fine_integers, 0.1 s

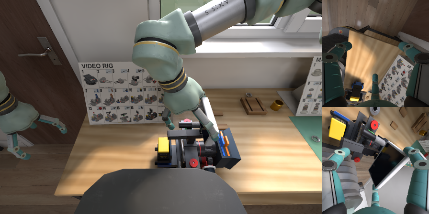R 353 -98 287, 1 -44 -90, 2 -90 44, 134, tips 0 -72 147, 66 38 146, -67 38 146. L 358 399 190, 0 0 -100, 64 76 0, 119, tips 0 67 146, 58 -34 147, -58 -34 147. Base. Head -1 49. Camera 103 2 629, 66 -1 -76, -1 -100 0
35318,-9758,28679,26845,310,44,13428,0,-7205,14660,6642,3842,14565,-6654,3802,14551,35804,39851,18972,10766,29455,-30,11863,0,6714,14638,5838,-3399,14675,-5810,-3386,14671,0,0,0,-95,8527

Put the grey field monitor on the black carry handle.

35240,-9803,28077,26819,355,58,11871,0,-7213,14658,1320,3236,14472,-1376,3219,14453,35790,39857,18978,10767,29455,-18,11888,0,6723,14634,5885,-3412,14640,-5856,-3436,14637,0,15,2,-92,8526
